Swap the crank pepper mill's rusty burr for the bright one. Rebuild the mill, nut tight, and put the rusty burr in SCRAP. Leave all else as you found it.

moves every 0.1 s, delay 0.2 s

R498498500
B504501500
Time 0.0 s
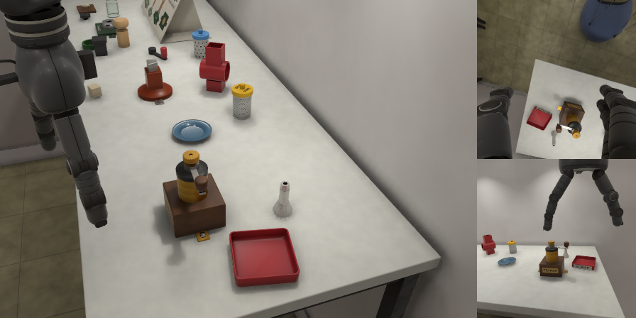C537 R450593366500600500449500586152t500408677i515590678m485590678e371493289

B515504500
B528507500
B539510500
B546512501
B547512501
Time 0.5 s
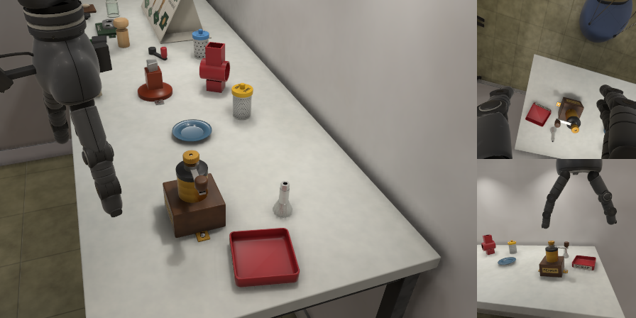C537 R455592371500600500449500586152t500408677i515590678m485590678e376493294

B542510500
R497498498 B532508500
B519505501
hold
hold
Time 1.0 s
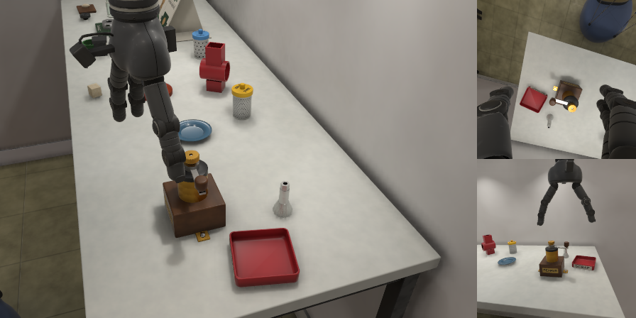C537 R472593388499600500449500586152t500408677i515590678m485590678e391493310

hold
hold
hold
hold
hold
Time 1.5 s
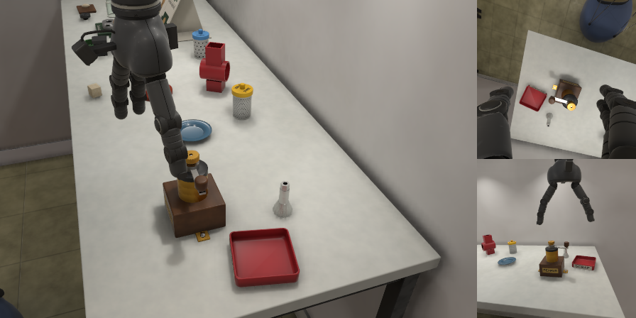C537 R472593388499600500448500586152t500408677i515590678m485590678e393493312

hold
R501502506500510500500t500507500i500493500m500493500e500493510
R504505512500519500500t500512500i500488500m500488500e504491516
R505505515500524500500t500511500i500489500m500489500e510499512
R504505513500525500500t500509499i500490499m500490499
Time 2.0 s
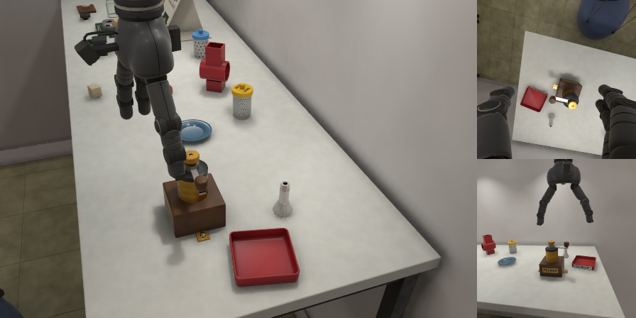C537 R473594390499600500457500590150t500413677i515585679m485585679e393491313

R504506511500526499500t500507499i500490499m500489499
R503505511501526499500t500506500i500489500m500489500
R503504511501525500500t500506500i500488500m500488500
R503504510500525500500t500507500i500488500m500488500
R503504510500525500500t500508500i500488500m500488500
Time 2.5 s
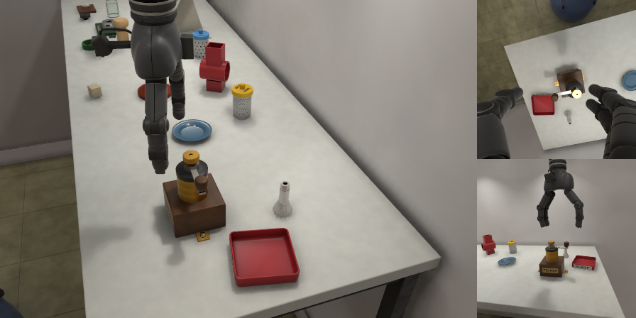C537 R476597396499600500503500600118t500427677i515567678m485567678e398492318

R502504510500525499500t500508500i500488500m500488500
R503504509500526499500t500509500i500488500m500488500
R503505509500526500500t500509500i500488500m500488500
R503505510501526500500t500510500i500488500m500488500
R502505510501526500500t500509500i500488500m500488500
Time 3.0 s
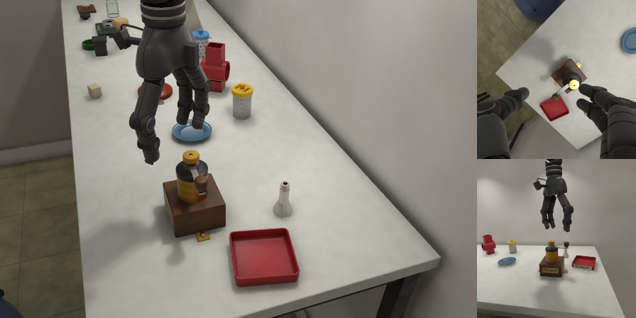C537 R478600401500600499549501587086t500439677i515549678m485548678e404495321

R502504509500525500500t500509500i500488500m500488500
R503505509500525500500t500512500i500489500m500489500
R503506510500525499500t500512500i500495500m500495500
R503506511500525499500t500512500i500496500m500496500
R503507510500525500500t500512500
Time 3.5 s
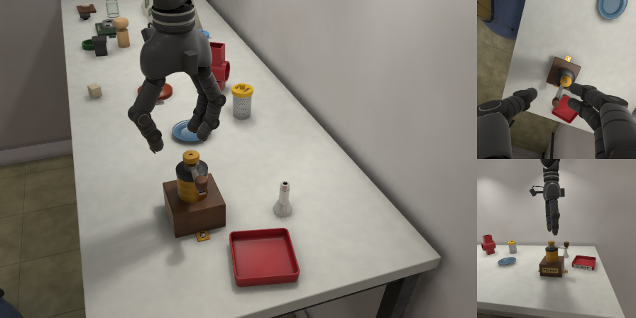C537 R481604406499600500583501555053t500455677i515531678m485531678e409498323

R503508510501524500500t500503499i500496499m500496499
R502508508500519500500t500511497i500490498m500490498
R500506505500513499500t500503500i500498500m500499500
R499503503500508499500t500510498i500495499m500495499
R499501501501504500500t500499501i500505501m500505501
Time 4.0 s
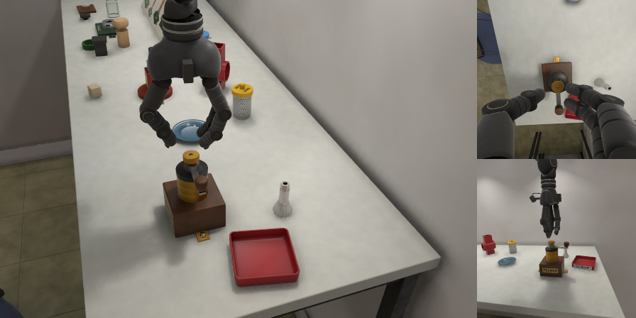C537 R483609411499600499598501517031t500470675i515524677m485523677e415501327

R499500501500502500500t500498501
R499500501500501500500m500505501
hold
R498498500
hold
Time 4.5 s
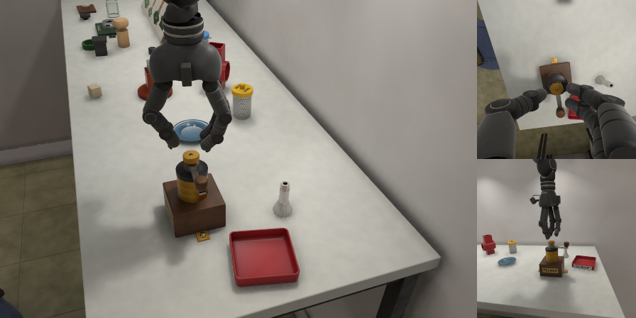C537 R483610411500600500599500511034t500471676i515528678m485528678e416503327

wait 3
R498498501
R498497501
R498497501
hold
hold
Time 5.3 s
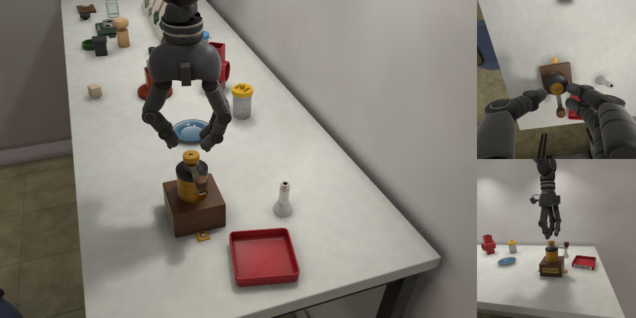C537 R483610412500600500599500511035t500470676i515528678m485528678e416502327

R498507500500501500500
R497515500
R498518500500501499500
R499516500500501499500
R498510500
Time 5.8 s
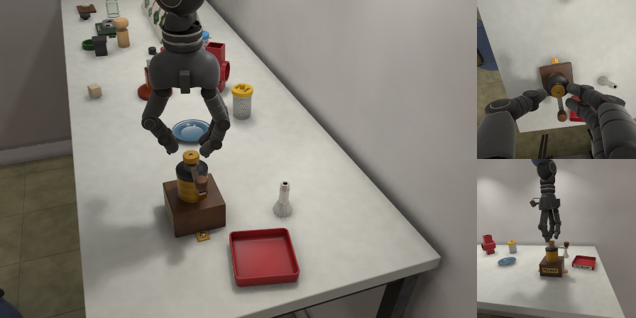C537 R482614411500600500599500510035t500470676i515528678m485528678e417504326

R498503500
hold
hold
Rt500508500i500492500m500492500
Rt500511500i500488500m500488500
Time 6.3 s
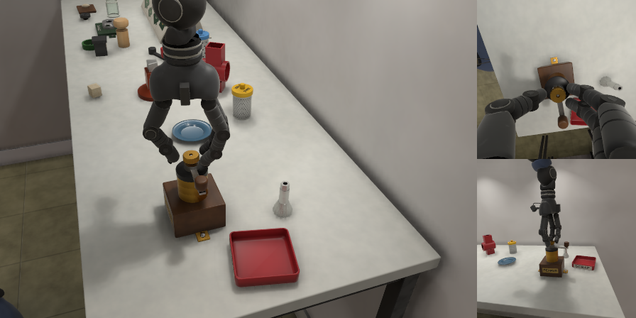C537 R482618411500600500600500509035t500470676i515528678m485528678e418506326

Rt500502500i500499500m500499500
Rt500507497i500495498m500494498
Rt500518493i500487495m500487495
Rt500528487i500478491m500478491
R498498501500497500500t500527487i500478491m500478491
R499498501500491500500t500527487i500478491m500478491
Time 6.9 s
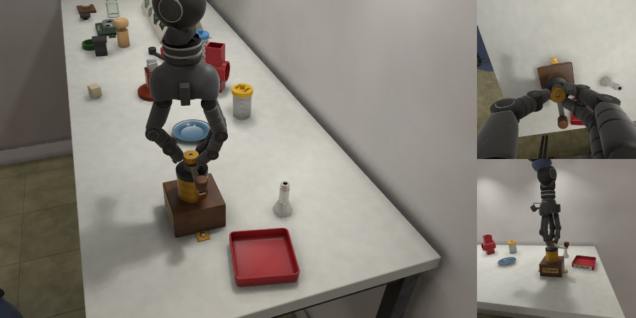C537 R483618411500600500600500509019t500479676i515520677m485520677e418506325

R499498500500483500500
R499498500500474500500
R499498500500465500500
R500498500500457500500e494488508
R500498500500452500500
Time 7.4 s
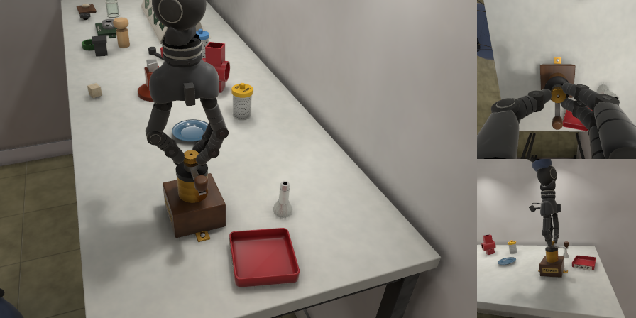C537 R482618411500600500595500532017t500480675i515519677m485519677e417505326

R500498500500451500500
R500499501500451499500
R500499501500451499500
R500498501500451500500
R500499502500450500500
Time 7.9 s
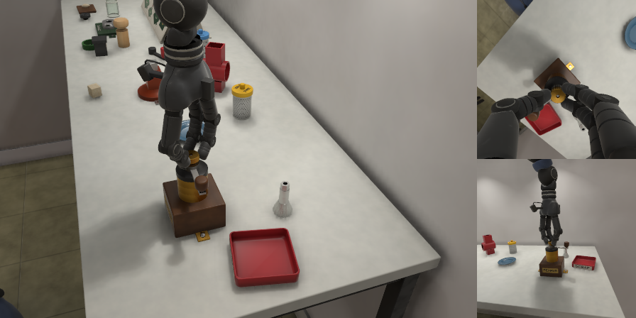C537 R483618411500600500539500592017t500480675i515518677m485519677e413498330

R500499502500449500500
R499499502500448499500
R499499503500448499500
R499499503500449500500
R499499503500449500500
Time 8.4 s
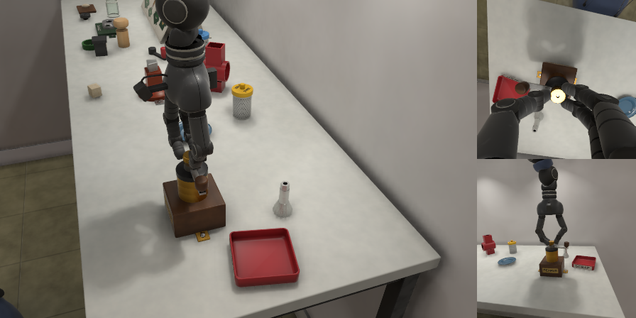C537 R483618411500600500449500586017t500480675i515518677m485519677e410491336

R498499503500449500500
R498500503500449499500
R497500503500450499500
R497500503500450500500
R497500503500451500500e499494511
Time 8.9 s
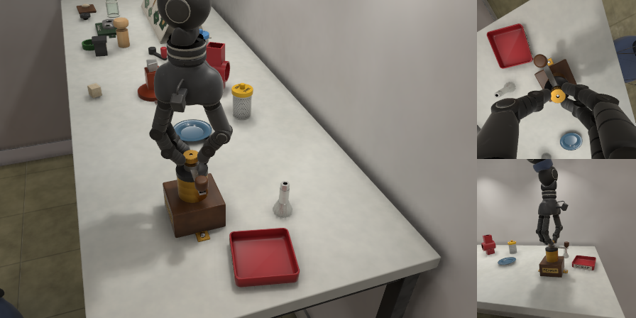C537 R484618411500600500400500510017t500480675i515519677m485519677e406484343

R496500502500451500500e502500503
R496500502500451500500e503503499
R496500502500451500500e503503499
R496500502500451500500e503503499
R496501501500451500500e504503499
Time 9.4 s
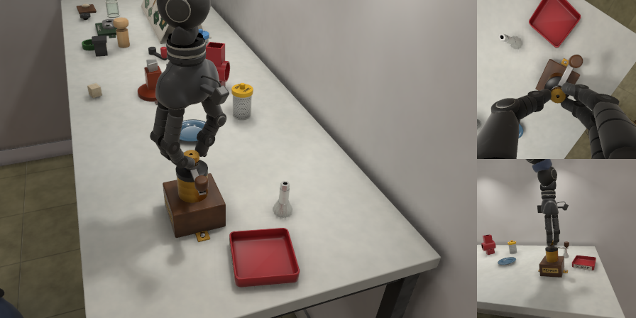C537 R484618412500600500432500427017t500480675i515519677m485519677e403480348

R496501501500452500500e503503498
R496501501500451500500e503503498
R496501500500451500500e503503498
R496501500500451500500e504503498
R497501500500451500500e504503498
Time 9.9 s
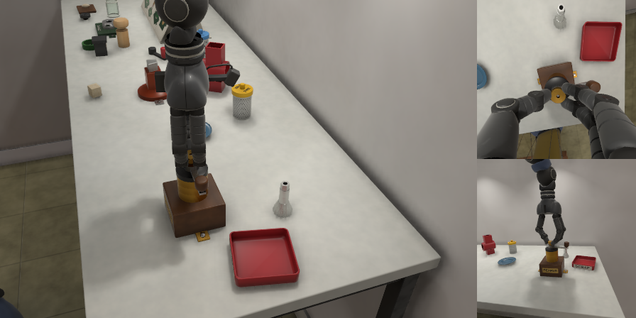C537 R483618412500600500515500401016t500480675i515519677m485519677e403480348

R497501500500459500500e504504499
R497501500500477500500
hold
hold
R499498500500500500500
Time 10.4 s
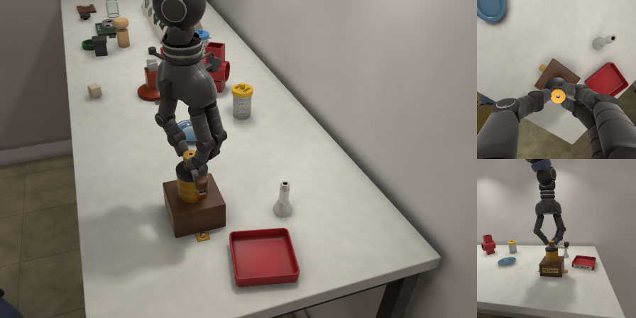C537 R483618412501600500578499437016t500480675i515519677m485519677e403480348

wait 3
Rt500526488i500481493m500479492
Rt500513495i500491497m500490497
Rt500499500i500499500m500500501
Rt500498500i500501500m500501500
Rt500498500i500502500m500503500
Rt500497499i500503499m500504499
R498499501t500497500i500504500m500504500
Ri500504500m500503500
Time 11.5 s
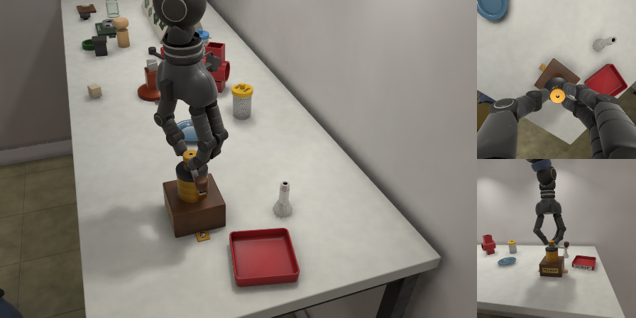C537 R483618412501600500578499438022t500476676i515521677m485522678e402480348

Rm500502500
R499499500500513500500t500498500i500503500m500502500
R499500501500534500500t500498501i500502501
R499501501500547500500t500498501i500502501m500502501
R499500501500551500500
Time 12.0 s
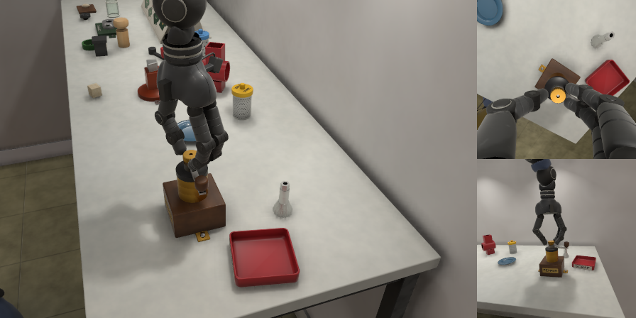C537 R483618412500600500569500428030t500473676i515526677m485526677e403480347

R499499501500550500500t500499500
R499499501500550500500
R499499500500551500500
R499498500500551500500e513519485
R499498500500551500500
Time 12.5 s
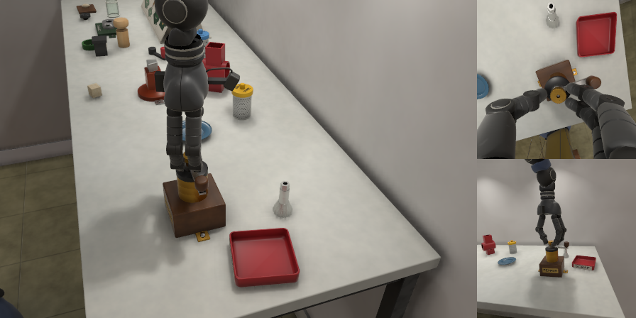C537 R483619412500600500483500401034t500471676i515527678m485527678e408487341

R500499500500550500500
R500499501500550500500
R499498501500551500500
R499498499500550500500
R499499499500550500500
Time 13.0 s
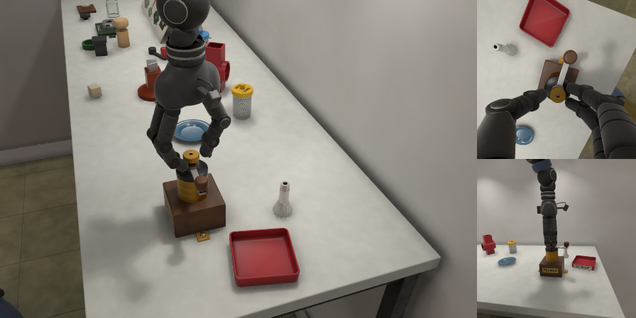C537 R484619412500600500410500455034t500471676i515527678m485527678e413495334

R499499500500551500500
R498498500500551500500
R498498500500550500500e509516490
R498499499500549500500
R498499499500549500500
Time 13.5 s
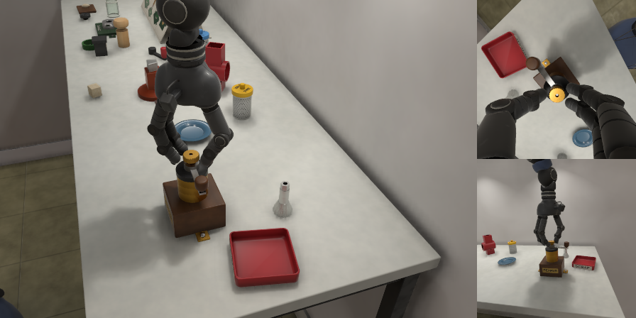C537 R484619412500600500411500546034t500471676i515527678m485527678e416501329

R498498500500548500500
R498498500500548500500
R498498501500548500500
R498499500500548500500e507514494
R498499500500548500500
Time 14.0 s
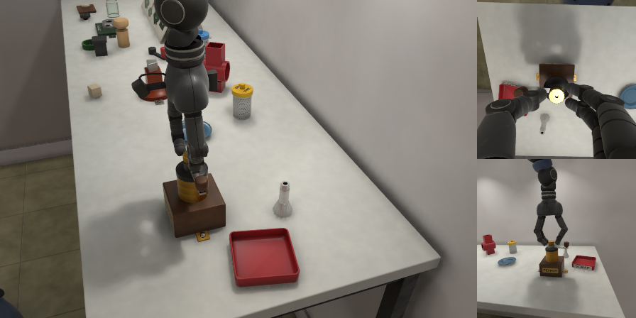C537 R483619411500600500481500598034t500471676i515527678m485527678e419507325

R498499500500548500500
R497498501501548500500
R497498501501548500500
R498498500500549500500e507512496
R498498501500548500500
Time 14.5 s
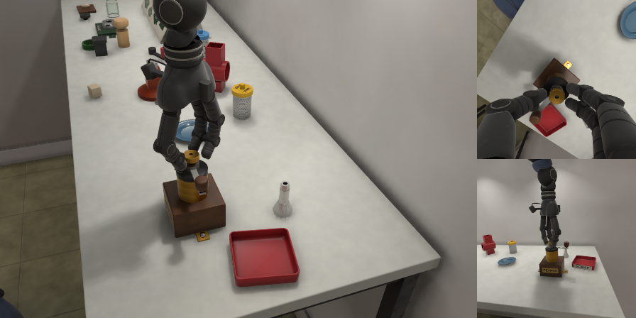C537 R483619411500600500565500576034t500471676i515527678m485527678e421512323

R498499501500548501500
R498499501500536500500
R498499501500517500500
hold
hold
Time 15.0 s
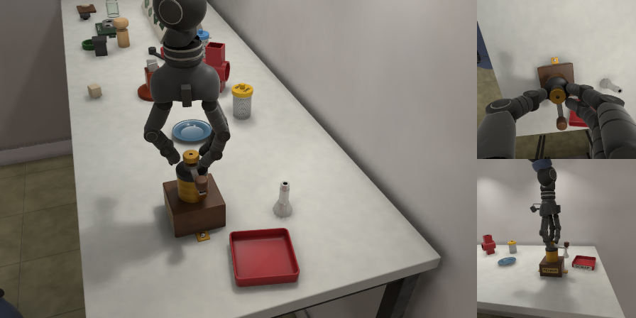C537 R483619412500600500599500510034t500471676i515527678m485527678e423516322

Rt500504500i500495500m500494500
hold
Rt500504500i500495500m500494500
Rt500504500i500496500m500496500
Rt500502500i500498500m500497499
Rt500508497i500494498m500492497
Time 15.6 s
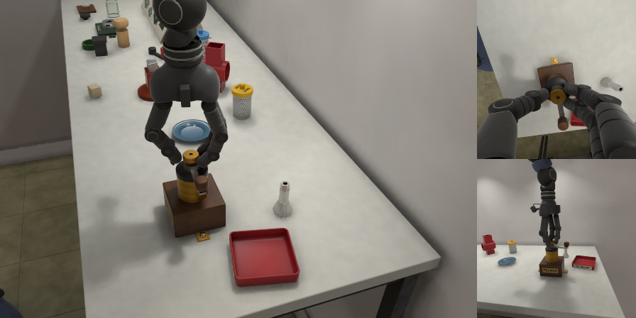C537 R483619412500600500600500510025t500475676i515523678m485523679e423516322

Rt500509496i500493497m500491496
Rt500506498i500495498m500493498
R499498501500496500500t500507497i500495498m500492497
R499497500500479500500t500508497e497493503
R499497500500461500500t500509497i500494498
R499497500500453499500t500512496i500492498m500490497
R499498500500452499500t500515495i500490497m500487496
